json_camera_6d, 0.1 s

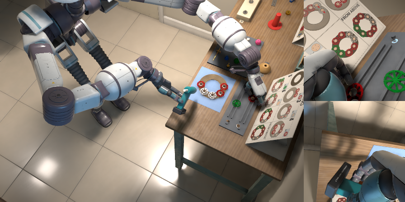R 138 -6 1479, 76 60 -25, 29 4 96, 38, tips 25 50 154, 34 97 156, 6 121 154. L 540 -14 1627, 10 50 86, -51 -72 47, 21, tips 24 -30 134, 25 -87 136, 9 -55 93. Base. Camera 1476, -8 -48 -88
{"right": {"position": [0.138, -0.006, 1.479], "rotation": [-0.583, 0.799, 0.146, 0.290, 0.037, 0.956], "gripper": 0.038, "thumb": [0.025, 0.050, 0.154], "index": [0.034, 0.097, 0.156], "middle": [0.006, 0.121, 0.154]}, "left": {"position": [0.540, -0.014, 1.627], "rotation": [-0.853, 0.487, -0.187, -0.513, -0.718, 0.471], "gripper": 0.021, "thumb": [0.024, -0.030, 0.134], "index": [0.025, -0.087, 0.136], "middle": [0.009, -0.055, 0.093]}, "base": [0.000, 0.000, 0.000]}

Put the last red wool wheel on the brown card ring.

{"right": {"position": [0.138, -0.006, 1.478], "rotation": [-0.582, 0.799, 0.147, 0.291, 0.036, 0.956], "gripper": 0.023, "thumb": [0.031, 0.073, 0.145], "index": [0.031, 0.073, 0.151], "middle": [0.006, 0.120, 0.154]}, "left": {"position": [0.540, -0.013, 1.628], "rotation": [-0.853, 0.487, -0.187, -0.513, -0.718, 0.471], "gripper": 0.019, "thumb": [0.025, -0.030, 0.132], "index": [0.026, -0.084, 0.134], "middle": [0.009, -0.054, 0.089]}, "base": [0.000, 0.000, 0.000]}
